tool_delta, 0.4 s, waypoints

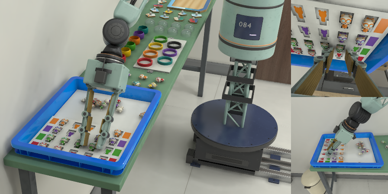R -139 804 1089, -18 79 -59, 96 0 -29, 37. Camera 847, 1 51 86, 100 -3 0

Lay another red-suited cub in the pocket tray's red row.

R499488458498508469500
